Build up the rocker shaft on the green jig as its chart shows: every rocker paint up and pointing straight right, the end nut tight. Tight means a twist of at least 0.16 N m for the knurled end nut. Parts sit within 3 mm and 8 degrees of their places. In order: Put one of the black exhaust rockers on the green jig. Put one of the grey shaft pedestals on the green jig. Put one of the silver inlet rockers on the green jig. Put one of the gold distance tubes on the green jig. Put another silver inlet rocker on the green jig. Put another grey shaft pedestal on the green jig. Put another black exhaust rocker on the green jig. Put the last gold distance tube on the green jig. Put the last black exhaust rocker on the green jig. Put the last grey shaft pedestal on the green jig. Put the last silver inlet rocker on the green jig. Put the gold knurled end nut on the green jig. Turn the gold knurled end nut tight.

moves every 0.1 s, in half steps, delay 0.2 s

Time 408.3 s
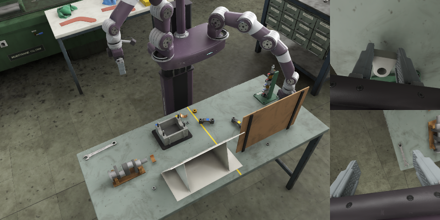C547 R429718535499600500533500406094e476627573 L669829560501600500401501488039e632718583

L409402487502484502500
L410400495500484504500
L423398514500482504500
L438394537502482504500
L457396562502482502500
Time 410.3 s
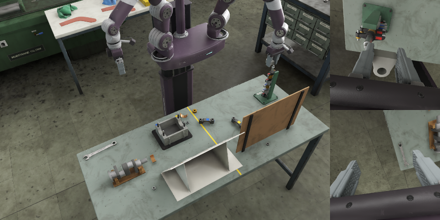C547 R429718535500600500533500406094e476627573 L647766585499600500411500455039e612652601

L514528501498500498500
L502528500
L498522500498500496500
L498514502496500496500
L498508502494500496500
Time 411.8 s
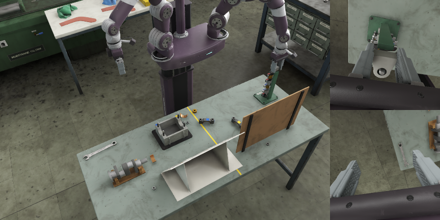C547 R429718535500600500533500406094e476627573 L655779585504600492411500454039e621662602

L500516498
L500512498
L500512498
hold
hold
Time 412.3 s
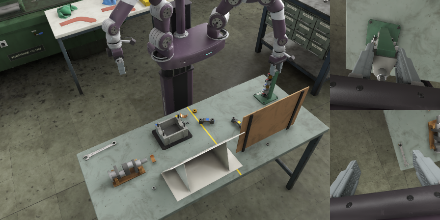C547 R429718535500600500533500406094e476627573 L655785585506599489411500454039e623666602

hold
L500500500500500500510
L500500500500500500509
hold
hold
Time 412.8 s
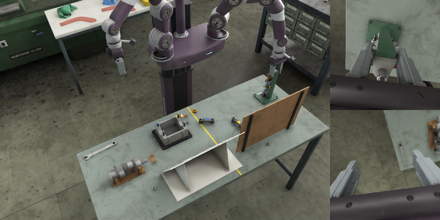C547 R429718535500600500533500406094e476627573 L655786585506599489411500454043e623667602

L498486500502500502500
L498462500506500504500
L502444492512510505500
L505438482516526507497
L512458467514548505500
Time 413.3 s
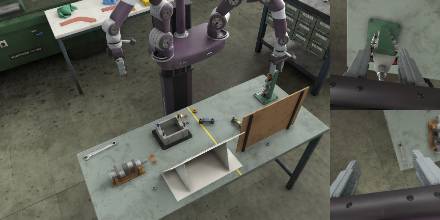C547 R429718535499600500533500406094e476627573 L655781585504600492411500455048e622664601

L520496451508570504500
L521528441504586502500
L523542439500590500500
L521546437498592500500
L521544437498592500500
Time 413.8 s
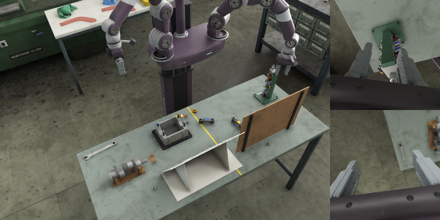C547 R429718535500600500533500406094e476627573 L659778573500600501401500512045e622664593

L517544439498592500500
L511546441498592500500
L503548444498592500500
L497548446498590498500
L488550451498590498500
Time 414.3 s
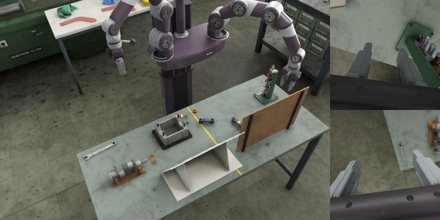C547 R429718535500600500533500406094e476627573 L664790556499600501444499583045e626680582

L480550453498592500500
L470550457498592500500
L462550460498592500500
L454552462498592500500
L448552465498590500500
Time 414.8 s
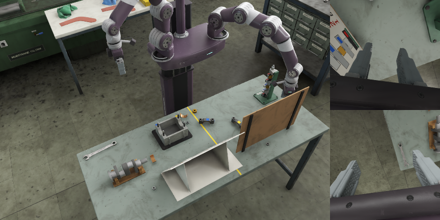C547 R429718535499600500533500406094e476627573 L659804543500600501526499596045e625694573

L444552467498590500500
L442554467498590500500
L442554467498590502500
L444552467498590500500
L449546473498580500500
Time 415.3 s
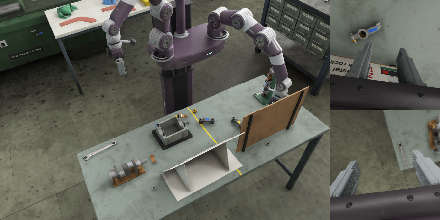C547 R429718535499600500533500406094e476627573 L645819533500600501590500543045e618706565

L459536480498562500500
L475520487498538500500
L490508495498516500500
hold
hold
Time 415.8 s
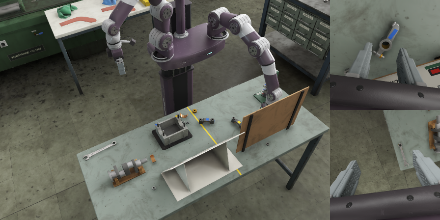C547 R429718535500600500533500406094e476627573 L635829526500600500599500487045e611716560

hold
hold
L502510504500516500500
L502524504500530500500
L502532504500524500500
L502532502500510500500
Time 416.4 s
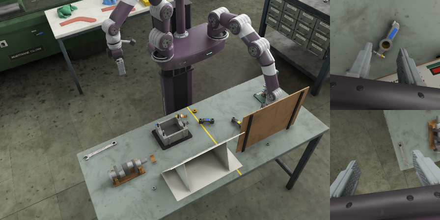C547 R429718535499600500533500406094e476627573 L635830526500600500598500482045e611717560

L500528502
L500520502
L498510502
hold
hold
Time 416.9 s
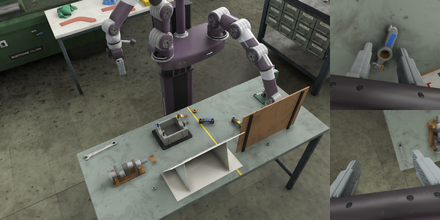C547 R429718535500600500533500406094e476627573 L635838526500600501596501472045e610727561

hold
L500500502500500500460
L500498502500500500460
L500498502500500500460
hold
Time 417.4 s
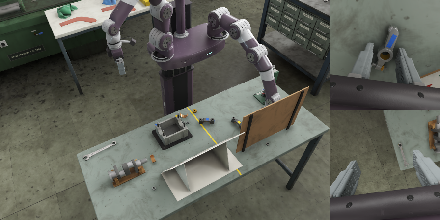C547 R429718535499600500533500406094e476627573 L635839526500600500596500472026e610727561

L500494502
L500476500498492500500
L500452500500484500500
L500420500500474500500
L500394502500464500500
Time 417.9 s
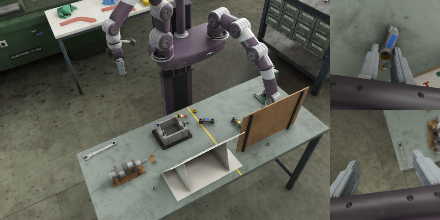C547 R429718535499600500533500406094e476627573 L635837526500600500597500474025e611725561

L500378502502458500500
L500372502502456502500
L500372504502452502500
L503374512502448502500
L507378528502438502500
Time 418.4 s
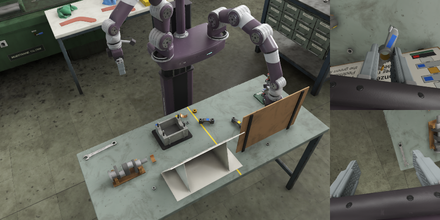C547 R429719535499600500533500406094e476627573 L635806526501600499599499511025e611697561

L510384546502428502500
L515402567502420502500
L520424585502416500500
L525446599502414500500
L525462607502412502500
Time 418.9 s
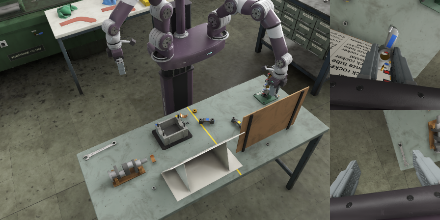C547 R429719535499600500533500406094e476627573 L638777538500600499573500569025e609670571

L526472613502412502500
L528478615502412500500
L528480617502412500500
L526480615502412500500
L526478611502416500500
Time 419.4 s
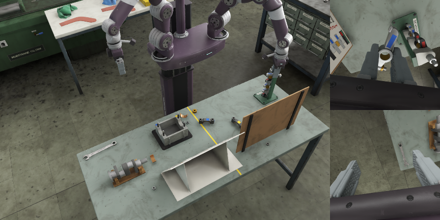C547 R429718535500600500533500406094e476627573 L645769567500600499500501600025e611657589

L523480601504424500500
L518486579504440500500
L513490553502460500500
L505494528502478500500
hold
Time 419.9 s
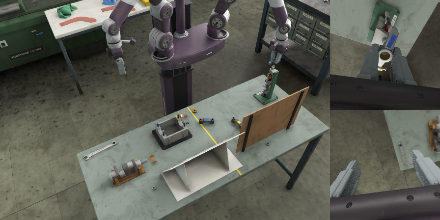C547 R429718535500600500533500406094e476627573 L651765592500600500438500578025e613651605

hold
hold
B499500500
B491499500
B478497500
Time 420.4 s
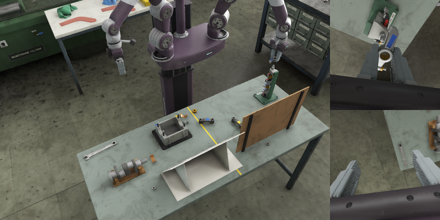C547 R429718535499600500533500406094e476627573 L652764594500600500433500574025e614651606

L494496508 B470495500
B473495500
B485497500
hold
hold
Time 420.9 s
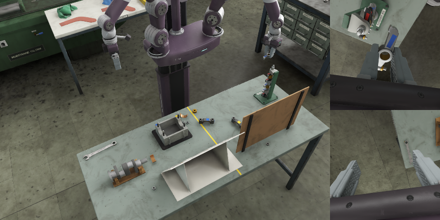C547 R421718547500600499533499406094e470627582 L644764605500600500433501574025e607651615

hold
hold
hold
hold
hold
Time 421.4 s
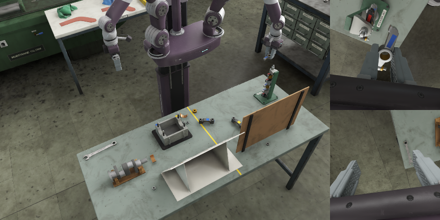C547 R423718543499600500534500406094e469627582 L646765602500600501433499574025e607651616

hold
hold
hold
hold
hold
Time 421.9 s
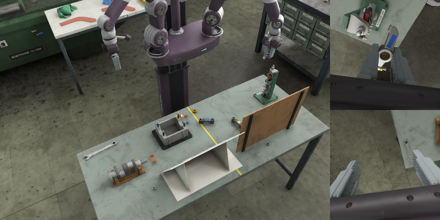C547 R422718544499600500533500406094e469627582 L645764604500600500433500574025e607651616

hold
hold
L509504482
L520508463
L528512451
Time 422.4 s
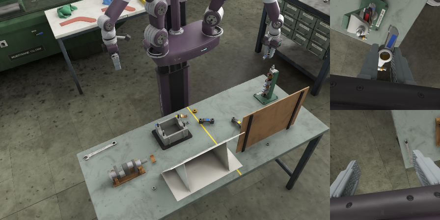C547 R422718545500600500533500406094e469627582 L645764604500600500433500574025e607651616

L529516448
L520524463
L509530482
L502528494
L498526500
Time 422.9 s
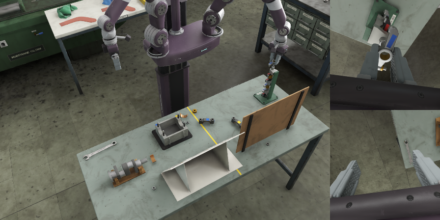C547 R422718544499600500533500406094e469627582 L651770592499600501433499574025e612657609

L498518502
L500514502
L500510500
L498510502
hold
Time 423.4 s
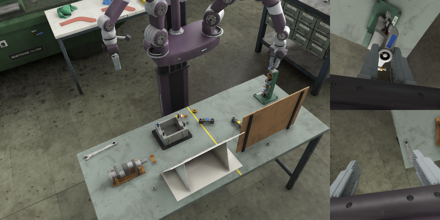C547 R422718545500600500533500406094e469627582 L652776592500600500433500575025e615662608

L500500502
hold
hold
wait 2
L498506500
L498514500
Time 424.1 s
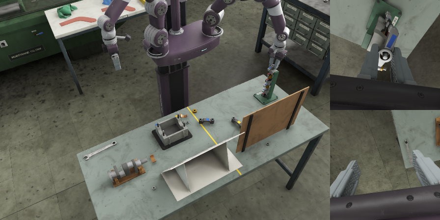C547 R422718544499600500533500406094e469627582 L652777592500600500433500575025e615663607

L500514502
L500510502
L500506500
hold
hold
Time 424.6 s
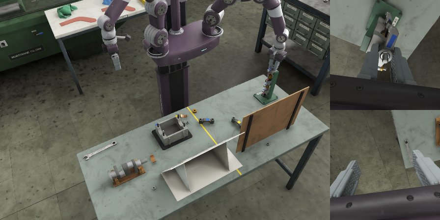C547 R422718545500600500533500406094e469627582 L652779592500600500433500575025e616665607

hold
L498504502
L498504502500498500510
L498504502500498500509
L500500500
hold
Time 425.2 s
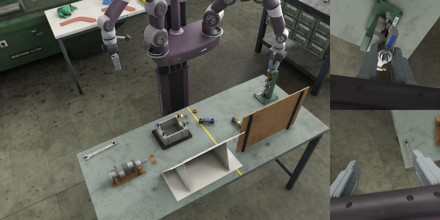C547 R422718545500600500533500406094e469627582 L651780592500600500433500574035e616665607

L498494500
L496474500
L490456499500502500516
L470460496
L445480489500504500500
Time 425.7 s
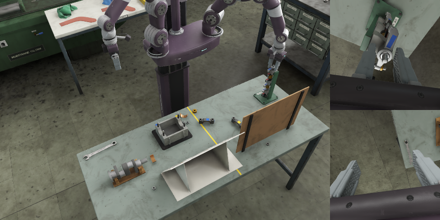C547 R422718545499600500533500406094e469627582 L651778592500600500433500574034e615664607

L417512482500506500500
L397540477500508502500
L389552476500508502500
L387554476500506500500
L385556478500508500500
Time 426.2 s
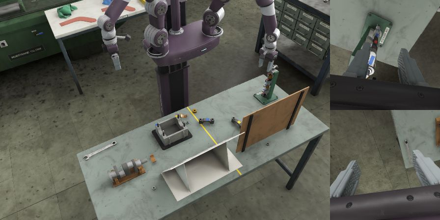C547 R422718545499600500533500406094e469627582 L634777588500600500436500577050e607658603

L383556478500508502500
Re500498500 L383556478498508502500e445544447
Re498498500 L385556478498508502500e435548447
L385556478498508500500e433550435
Re500498500 L387556478500508500500e421552434
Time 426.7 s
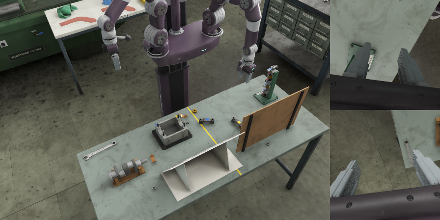C547 R422718544499600500533500406094e469627582 L604793580500600501442500581050e596667589

L389554478500508500500
L391556477498508500500
L389556478498508502500
L389556476498508502500
L391556475498508502500
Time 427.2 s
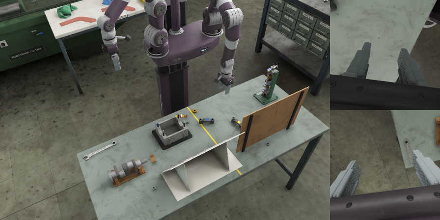C547 R422719544499600500533500406094e469627582 L573808573501600501448500585050e572681573

L391556477498508502500
L393554477498508502500
Re500500500 L399552475496506504500e412552500
L419542480498506504500e432542493
Re502504502 L443528485498504502500e450530493
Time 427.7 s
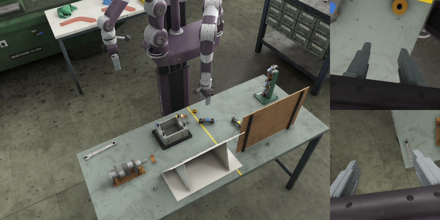C547 R422719544499600500533500406094e469627582 L542823567501600501455499589050e542697568

L474514493e472514491
L494504498e492506494
hold
hold
L496516500
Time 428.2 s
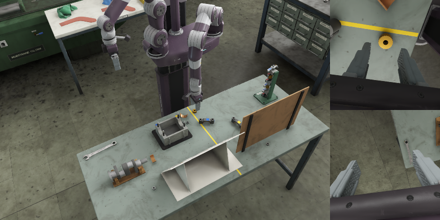C547 R422719544500600500533500406094e470627583 L529830563501600500457500590050e531704567

L494534498
L496536500
L498530500
L500524502
L502518502
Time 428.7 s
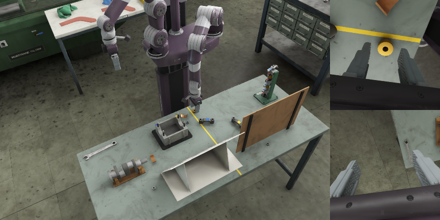C547 R422719544500600500533500406094e469628583 L528836563500600500457500590050e530709567

L502510502
hold
hold
hold
L500498500500500500460
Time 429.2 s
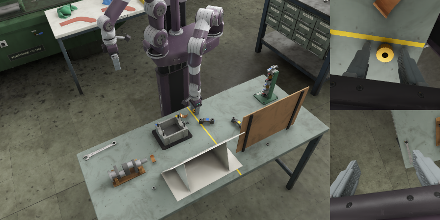C547 R422718544500600500533500406094e469627583 L528840563500600500457500590050e530714567

L500498500500500500460
L502500502500500500464
L502500502
L502486502
L502462502
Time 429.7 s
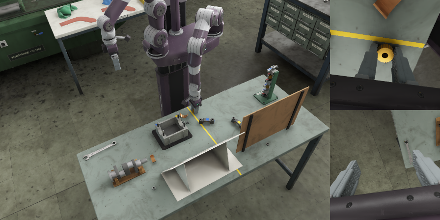C547 R422719544500600500533500406094e469627583 L528840563500600500457500590028e530714567

L514432503500494500500
L534406506500484500500
L563402513500472500500
L591416521502460500500
L609430525502452500500
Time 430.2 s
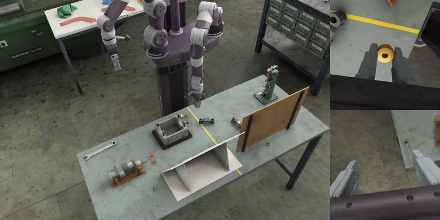C547 R422719544500600500533500406094e469627583 L533823564500600499450501587028e533700567

L615438526502448498500
L617440524502446498500
L617440526502446498500
L615440526502448496500
L615438526502448496500
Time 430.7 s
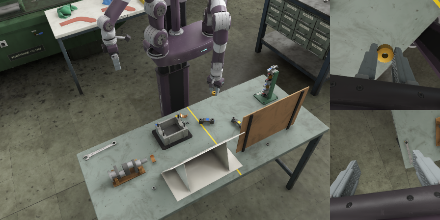C547 R422719544500600500533500406094e469628582 L562805570498600500417499555028e560680568

Re500498500 L615438524500446498500e599440549
Re500498498 L615440522500446498500e594442545
L617442522502446498500e577448560
L619440522502446498500e554452575
L617436522502448500500
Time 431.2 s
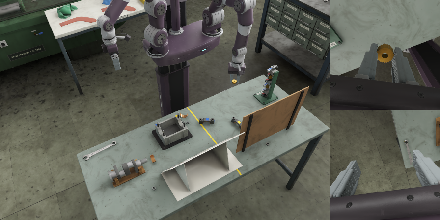C547 R422718545500600500533500406094e469627582 L594789577500600499400500509028e589664581

L619436524500448500500
L617440526502448498500
L615442524502448498500
L601448521502456498500
L577460516502466498500
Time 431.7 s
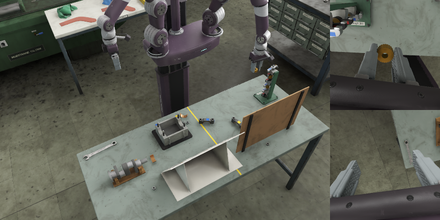C547 R422718545500600500533500406094e469627582 L625773583499600499408499462028e601653599

L547476510502480498500
L520488505502492498500
L504496502
hold
hold
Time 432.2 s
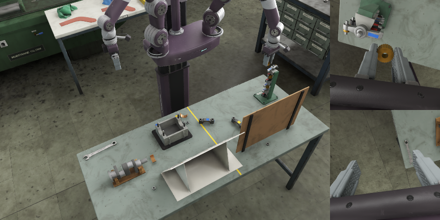C547 R422718545499600500533500406094e469627582 L639766586500600500418500443028e605651605

hold
L518500509
L537502516
L549504522498500500500
L553504521
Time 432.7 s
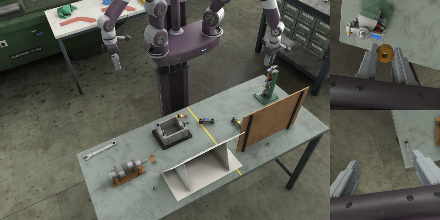C547 R422718544500600500533500406094e469627582 L642766588500600500418500443028e606651606

L539512516
L520522509
L508522504
L500518502
L498514500
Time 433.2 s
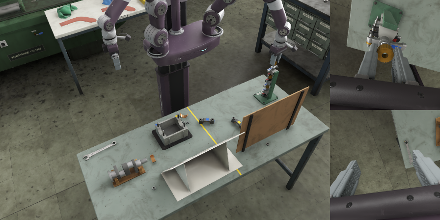C547 R422718545499600500533500406094e469627582 L652770592500600500418500443028e613657608

L498512500
L498510500
L498512500
L500506500
hold
